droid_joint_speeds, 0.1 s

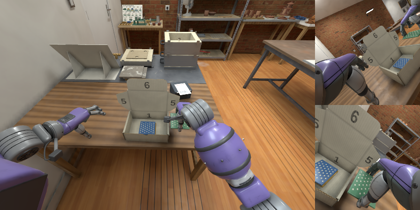R joints 56 11 -42 107 4 -86 35, 529 1 864, 9 2 -100, 98 17 10, 79, tips 16 1 125, 24 94 126, 7 95 125, -11 43 56. L joints -28 58 31 131 33 -23 28, 402 343 893, 42 -7 -91, -89 16 -42, 89, tips 15 5 125, 24 -99 126, 7 -99 125, -10 -40 66. Torso joints 424. Base. Head 14 45. Camera 168 19 1308, 69 17 -71, 23 -97 0

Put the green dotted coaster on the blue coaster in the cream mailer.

[0.38, -0.60, -0.48, -0.60, -0.13, -0.19, 0.39, 0.34, 0.000, 0.000, 0.000, 0.000, 0.000, 0.000, 0.000, 0.000, 0.000, 0.000, 0.000, 0.000, -0.02, 0.00, 0.01, -0.01, 0.01, 0.02, -0.01, 0.07, 0.000, 0.000, 0.000, 0.000, 0.000, 0.000, 0.000, 0.000, 0.000, 0.000, 0.000, 0.000, 0.000, 0.000, 0.000, 0.00, 0.00, 0.00]
